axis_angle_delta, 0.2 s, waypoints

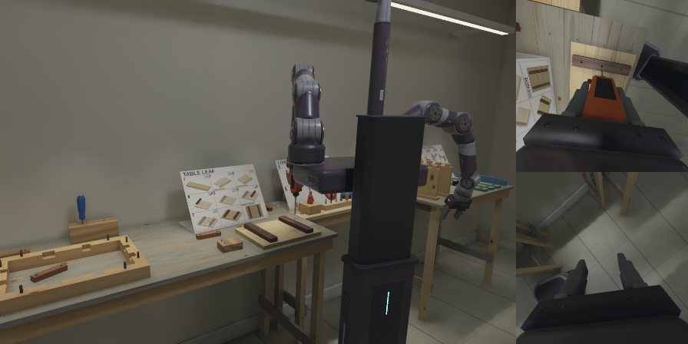R 142 -631 896, 45 -12 -88, -26 -96 0, 55. L 373 69 1047, 0 -1 -100, -97 -25 0, 46. Base. Camera -1053 763 1414, 92 -33 -20, -33 -94 2

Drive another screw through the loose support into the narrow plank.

right position: 0.0 0.0 0.0
left position: 0.0 -0.2 -0.4; rotation: -0.06 -0.20 -0.98 0.2; gripper: 3.6
base: 0.0 0.0 0.0
